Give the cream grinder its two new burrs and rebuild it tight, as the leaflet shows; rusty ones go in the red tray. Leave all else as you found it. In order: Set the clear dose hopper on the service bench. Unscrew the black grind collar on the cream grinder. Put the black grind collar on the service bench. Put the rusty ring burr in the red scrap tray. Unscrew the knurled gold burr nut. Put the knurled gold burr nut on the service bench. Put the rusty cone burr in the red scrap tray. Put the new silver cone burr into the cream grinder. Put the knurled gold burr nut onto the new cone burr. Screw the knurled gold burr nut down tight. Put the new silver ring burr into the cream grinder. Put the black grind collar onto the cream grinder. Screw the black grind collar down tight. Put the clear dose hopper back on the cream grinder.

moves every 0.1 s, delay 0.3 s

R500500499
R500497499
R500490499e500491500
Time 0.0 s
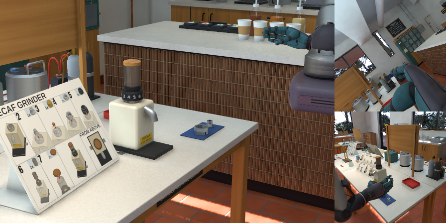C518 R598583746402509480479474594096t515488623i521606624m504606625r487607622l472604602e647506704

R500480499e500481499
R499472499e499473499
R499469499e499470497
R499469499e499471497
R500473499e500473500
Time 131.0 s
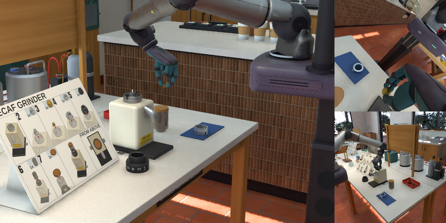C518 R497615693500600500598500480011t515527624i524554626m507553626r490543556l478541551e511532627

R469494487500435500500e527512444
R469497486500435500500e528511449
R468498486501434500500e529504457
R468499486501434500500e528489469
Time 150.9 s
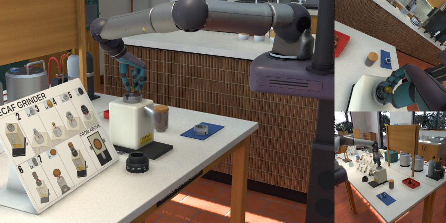C518 R468616681499600501590500543010t514533625i525558626m506559625r490541557l479541553e513545612

R502499501499568501500e499461560
R502499501499568501500
R502499501499568501500
R502499500499568501500
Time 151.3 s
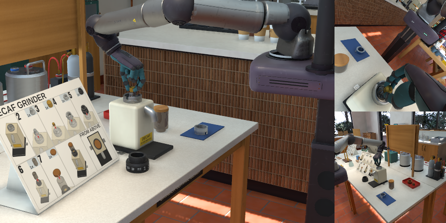C518 R469616681500600501594500467010t514533625i525557626m506559625r490542556l478541551e507541633

R502499500499568501500
R502499500499568501500t505516494
R501499500500568501500
R501499500500567501500
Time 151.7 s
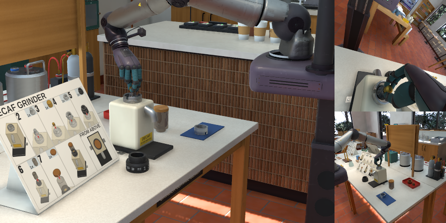C518 R469616681500600501542501409010t513533625i525557626m506559625r490543556l478541551e509531645

R502499501500567501500
R502499501500568501500
R502499501500568501500
R502499501501568501500
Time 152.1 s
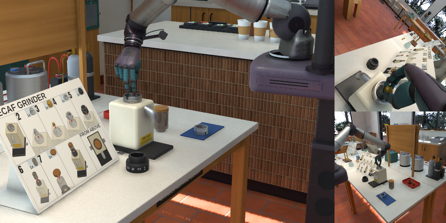C518 R468616681501600500465501406010t515533624i525558626m506559625r490543556l478541551e512521642

R502499500501568501500e523481453
R502499500501568500500
R502499501501560500500e523490457
R502498501501547501500t502516495m500495498
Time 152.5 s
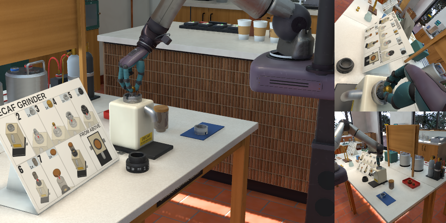C518 R468616681500600500409500459010t516533624i525558626m506559625r490543556l478541551e519512631

R502499501501531501500t501508498i499496499m500497499
R502499501501517501500t500499500i500499500m500499500
Rt500498500i500502500m500502500
Rt500496500i500504500m500504500
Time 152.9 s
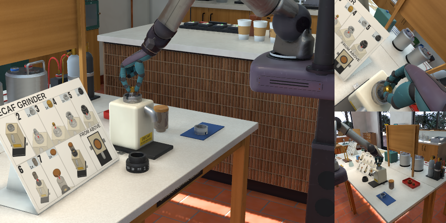C518 R469617681500600500404501528010t516533624i525558626m506559625r490543556l478541551e526507617

R502499500500501500500t500492499i500512499m500509499r500499502l500499501
Rt500493500i500511499m500508500r500500504l500498505
R501499500t500497500i499507499r500499505l500499504
Ri499501500r500497505
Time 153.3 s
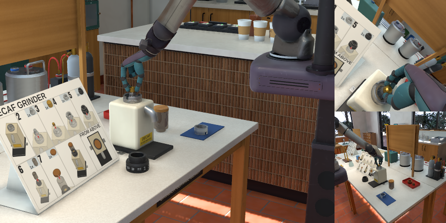C518 R469617681500600500409500542016t515530624i525561626m506561625r490543556l478541551e528506615

R501499501500498500500r500497504l501499504
R501499501500492500500i499498500r500498503l501499504
R501499501500482500500r500500502l501499504e492506506
R501500501500464500500r500500502
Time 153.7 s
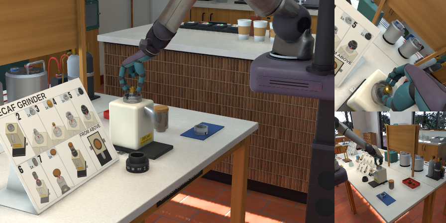C518 R469616681500600500410500543030t515524624i524570625m506569625r490541561l478540555e528506615

R501500501500449499500l500500501
R502500501499438500500r500501501e476513542
R502499501499434500500
R503499501499433500500
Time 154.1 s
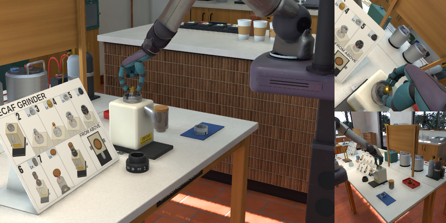C518 R468616681500600500403500524029t515525624i523569625m506569625r490540565l479539559e526508617

R503499500499433500500
R503499501499433499500e480528538
R502499501498433499500
R502500501499433499500
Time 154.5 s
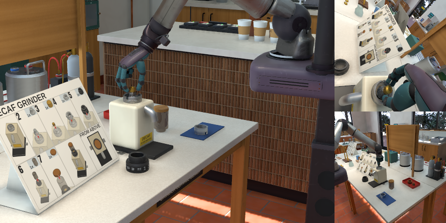C518 R468616681500600501412501452029t515525624i523569625m506569625r490540566l479539560e518512632

R502500501499433499500
R502500501499433499500
R502499501499433499500
R501499501499433499500
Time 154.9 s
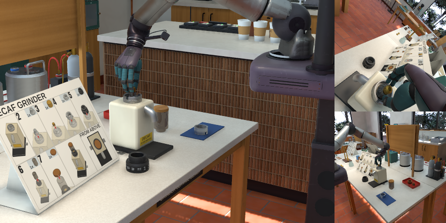C518 R468616681500600501472501404029t515525624i523569625m506569625r490540566l479539560e512521643

R501499501500433499500
R501499500500433499500
R501499500500434499500
R501499500500434499500
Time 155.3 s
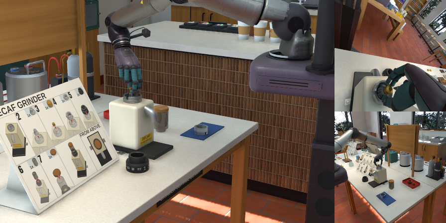C518 R469616681500600500550500413029t515525624i523569625m506569625r490540566l479539560e509531646

R501499500500433500500
R501499500500433500500e513500441
R501499500501433500500e519509428
R501499500501433500500e525522420
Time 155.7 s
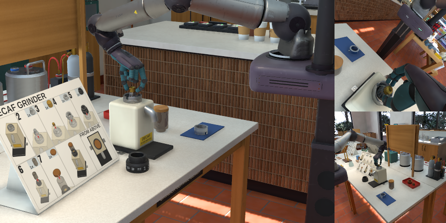C518 R469616681500600500596500474029t515525624i523569625m506569625r490540566l479539560e508535637

R501498500501433500500e531519423
R501497500501433500500e535507434
R501496501501433500500e536495446
R501497501501433501500e534479461
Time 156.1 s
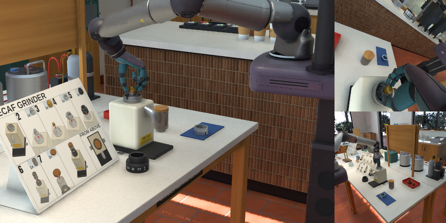C518 R469617681500600499587501550029t515525624i523569625m506569625r490540566l479539560e513537614

R501497501501435501500
R502498501502447502500
R503498501502461502500t500504500i500496500m500495500
R502499500501478502500
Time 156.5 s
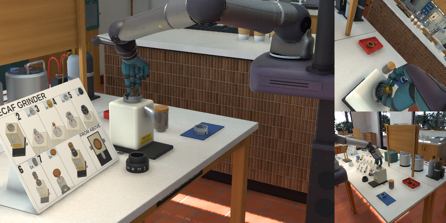C518 R468617680501600498525501597029t515525624i523569625m506569625r490540566l479539560e525537595

R502499500501489501500t500504500i500496500m500495500
Rt500504500i500496500m500495500
Rt500504500i500496500m500495500
Rt500504500i500496500m500495500
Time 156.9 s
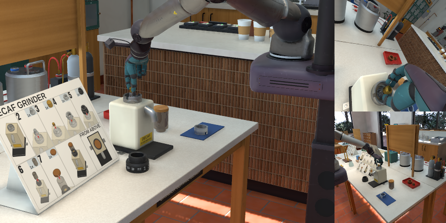C518 R469616681501600500473500596023t515527624i523566625m506565625r490540566l479539560e530523596

Rt500499500i500496500m500495500
R501499501i500498500m500500499
Rt500506498m500497498l500500499
Rt501512497i499497498m499495497r500500497l501500498
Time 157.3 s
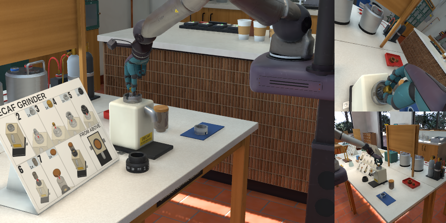C518 R469616681500600501469499595015t515531625i524561625m507560626r490540566l479539560e530522596

R501499500499501500500t501516496i499494498m499492497l501500497
R501499501500505500500t501514496i499494498r500500497
R501499501500512500500r500500497l501500497
R501499501500526500500r500500497
R501499501500544501500r500500497l500500498
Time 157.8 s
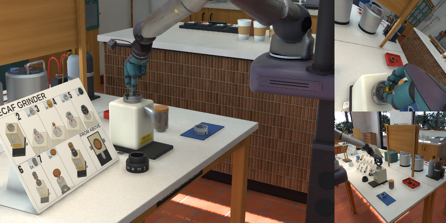C518 R469617681500600500470500595012t515532624i524560625m506559625r490540563l479539557e530522596

R501499501500557501500r500500497l500500498
R501499501500564500500
R502499501500567500500r500501498l500501498
R502499501500568500500
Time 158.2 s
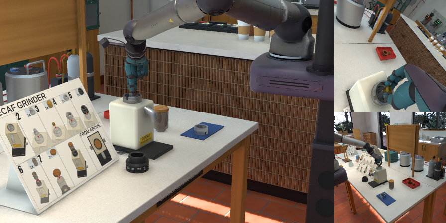C518 R469617681500600500504500600012t515532624i524560625m506559625r490540560l479539554e528532593

R502500501500568500500
R502500501500567500500r499501499l500501499
R502500501499567500500
R502500501499567500500e478495567
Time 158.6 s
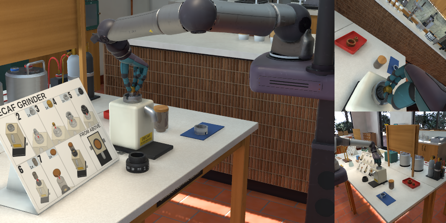C518 R469617681499600500574500568012t514533624i524560625m506559625r490541558l479540552e518545602

R502500502498567500500t502513496r500501499l500501499e486479568
R502499502499568501500e492468565
R502499501499568501500e499462559
R502499501499568501500
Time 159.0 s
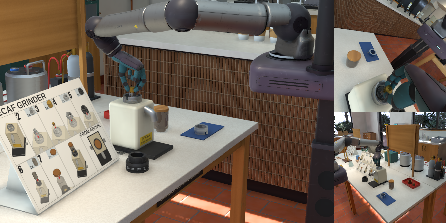C518 R469617681500600501600500496012t515532624i524560625m506558625r490542557l478541551e509547622

R502499501499568501500
R502499501499568501500
R502499501499568501500
R502499501499568501500
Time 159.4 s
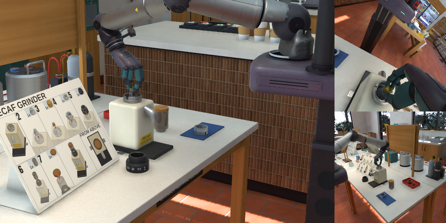C518 R469617681500600501567501426012t514532624i523559625m506558625r490542556l478542551e508536642

R502499501500568501500
R502499501500568501500
R502499501501568501500
R502499501501567501500
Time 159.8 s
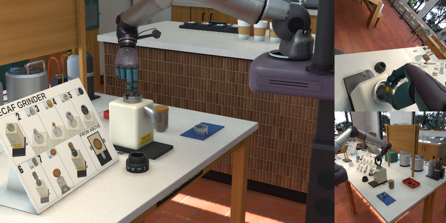C518 R468617681501600500494500400012t514532624i523559625m506558625r490542556l478542551e510527645

R502499501501567501500
R502499501500568501500e520480456
R502499501500568501500
R502499501501568501500
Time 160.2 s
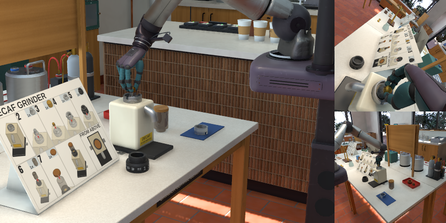C518 R468617681501600500425501434012t515532624i524559625m506558625r490542556l478542551e515516637

R502499501501560501500
R503499501501547500500e519492468
R502499501501531500500t501507498i499497499m500497499
R502499501501517500500t500499500i500499500m500499500
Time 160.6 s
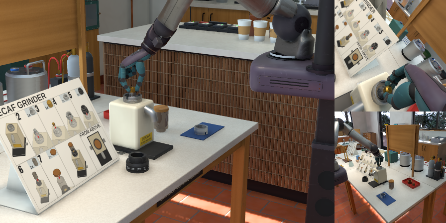C518 R468617681500600499400500507012t515532624i524559625m506558625r490542556l478542551e522510622

R502499501501508500500t500498500i500502500m500502500
Rt500496500i500504500m500504500
Rt500493500i500508500m500510500r500499502l500499501
Rt500495500i500507500m500509500r500497503l501498505
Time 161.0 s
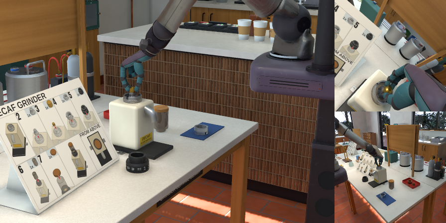C518 R468617681500600500409500541014t515530624i524560625m506559626r490542556l478542551e527508614

Rr500499506l500499504
Rr500499504l501498504
R502499500500499500500l501499504
R502499500500492500500r500500502l501500504
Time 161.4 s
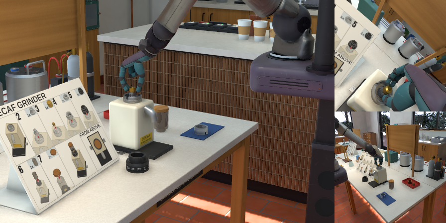C518 R469617681500600500409500542029t515525624i524568625m506568625r490540559l478540554e528508614

R502499501500482500500r500500502
R501500501500464500500r500500502
R501500501499448500500r500500502l500500501e479511533
R501500501499438500500r500500502
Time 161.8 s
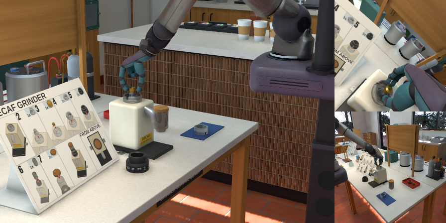C518 R469617680500600500407500538030t515524624i524569625m506569625r490540563l479539558e527508614

R502499501499434500500
R502499501499433500500e477520546
R503499501499433500500
R503499501498433500500
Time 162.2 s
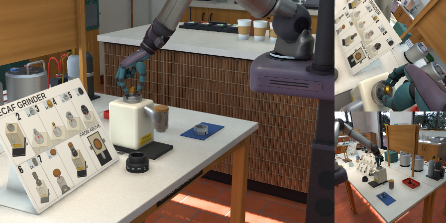C518 R468617681501600501402501480030t515524624i524569625m506569625r490540565l479539560e522511623

R503499501498433499500
R502499501499433499500
R502499501499433499500e485533519
R502499501499433499500
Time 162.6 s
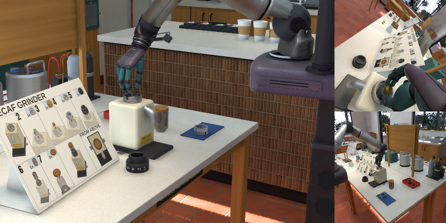C518 R468617681500600501445501416030t515524624i524569625m506569625r490540566l479539560e515517637

R502500501499433499500
R501500501500433499500
R501499501500433499500
R501499500500433499500
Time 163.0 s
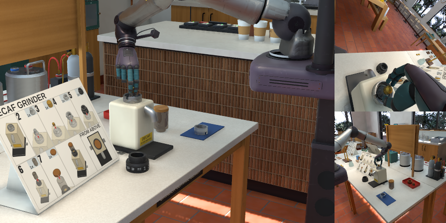C518 R469617681500600500522501402030t515524624i524569625m506569625r490540566l479539560e510527645

R501499500500434499500
R500499500500434499500
R500498500500433500500
R501499500500433499500e514499443
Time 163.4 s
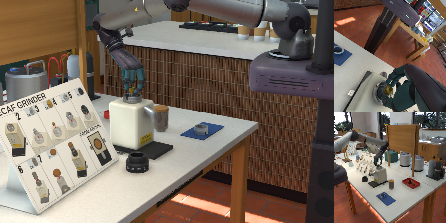C518 R469617681500600500585500447030t515524624i524569625m506569625r490540566l479539560e508535642

R502499500500433499500e519511430
R501499500501433500500e525517424
R501498500501433500500e531517425
R501496500501433501500e535504435
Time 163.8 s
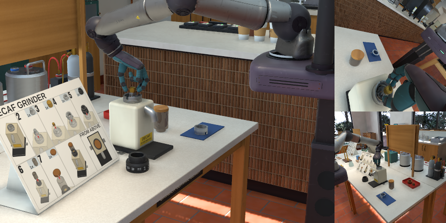C518 R469617681500600499597500523030t515524624i524569625m506569625r490540566l479539560e510536627

R501496501501433500500
R501497501501433501500
R502498501501435501500
R503499500501447501500e520458495
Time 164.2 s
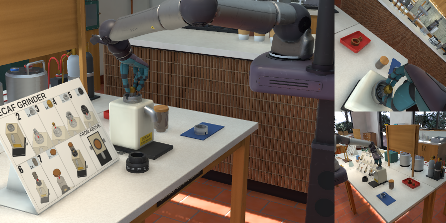C518 R469617680501600499552501585030t515524624i524569625m506569625r490540566l479539560e519540602

R503499500501461501500t500505500i500496500m501495500
R502499501501478501500e506481504
R501499501501489501500i500496500m500495500
Rt500504500i500496500m500495500
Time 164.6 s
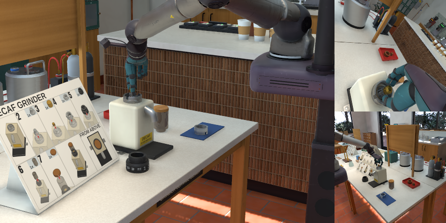C518 R469617681501600499484501599030t515524624i524568625m506569625r490540566l479539560e528527595

Rt500504500i500496500m500495500
R502499500500500501500t500501500i500496500m500495500
Rt500498500i500496500m500495500
Ri500496501m500499500
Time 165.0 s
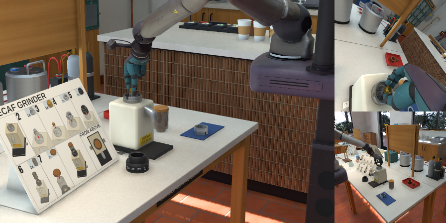C518 R469617681501600500469500595018t515530624i524563625m506562625r490540566l479539560e530522596

Rt500502500i500501500m500498499
Rt501507499i499499499m500496498r500500499l500500499
R501499500500501500500t501510498i499497498m499495498r500500497l500500497
R501499500500505500500t501506498i500497499l501500497
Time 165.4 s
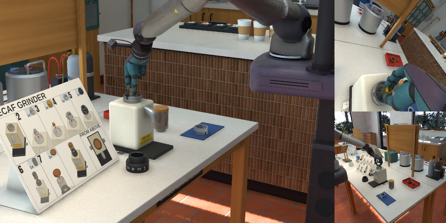C518 R469617681500600500469500595016t515528624i524559626m507559626r490540566l479539560e530522596

R501499501500512500500t501507498i500496499r500500497
R501499501500527501500t501508498m500494498r500500497l501501498
R501499501500545501500t501509498l500500498
R501499501500559500500i499495498m500494497r500500497l500500498
R501500501500566500500t502511497m500493497l500500498
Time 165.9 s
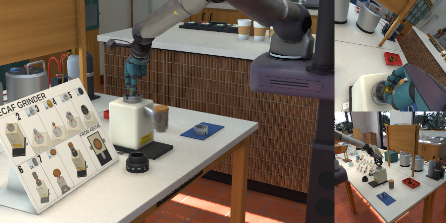C518 R469617681500600500475500597013t515531624i524560625m506559626r490540563l479539557e530524595

R501500501500568500500t502512496i499494498m500492496r500501497l500501498
R501499501500569500500t502514496m499491496l500501498
R501499501500569500500l500501498
R501499501500569500500r500501499
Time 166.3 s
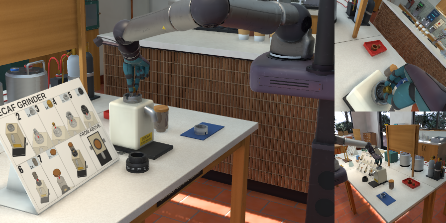C518 R469617681500600500534500594012t514532624i524559625m506559626r490540559l479540554e524541595

R502500501499569500500i498493498l500501499
R502500502499570500500e480487571
R502500502499570501500r499501499e486474570
R501499502499570501500e494465566
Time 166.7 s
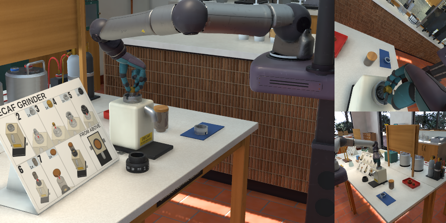C518 R469617680500600501592500540011t514532624i524559625m506558625r490541557l478541552e513547613

R501499501499569501500e500465555
R501499501499569501500
R502499501499570501500
R502499501499570501500
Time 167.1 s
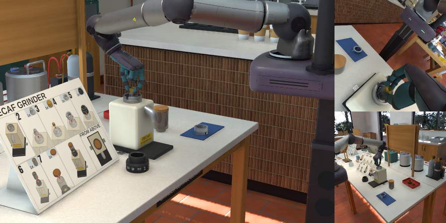C518 R469617681500600501592500461011t514532624i523559625m505558625r490542556l478542551e507541635

R502499501499570501500
R502499501500570501500
R502499501500570501500
R502499501501570501500
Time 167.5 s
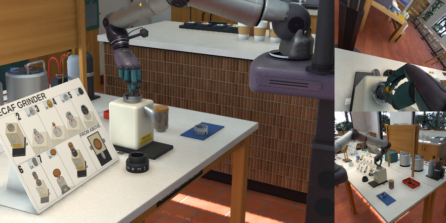C518 R469617680501600501535500406012t514532624i523559625m505558625r490542556l478542551e509531645

R502499502501570501500
R502499502501570501500e518474463
R503499502500562501500
R503499501500548501500t506514496i499495498m500493497r500501499
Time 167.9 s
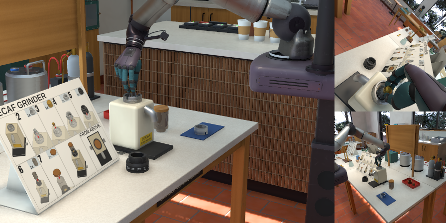C518 R468617680501600500456500410012t513532624i523558625m505558625r490542556l478542551e513520641

R503499502501531501500
R503499502501517500500
hold
Rt509513496m500492496
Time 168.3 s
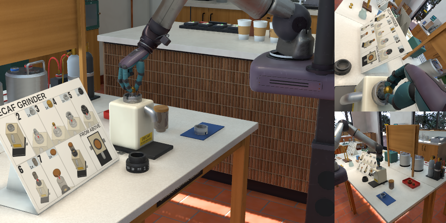C518 R468617680500600499407500462010t510532624i523557625m505558625r490542556l478542551e518513629

hold
hold
R502499501500512500500
R502499501500522500500
